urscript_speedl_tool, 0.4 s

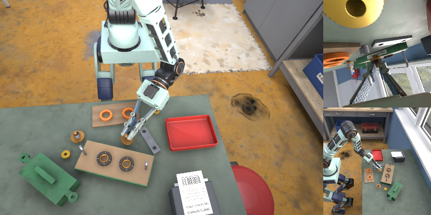R -54 607 290, -49 34 -80, 84 -3 -53, 11. Base. Camera 660, 7 84 54, 100 -9 0

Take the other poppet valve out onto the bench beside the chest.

speedl(in_tool([0.009, 0.000, 0.004, 0.00, -0.01, -0.03]), a=5)
rq_move(255)
set_base([0.000, 0.000, 0.000])
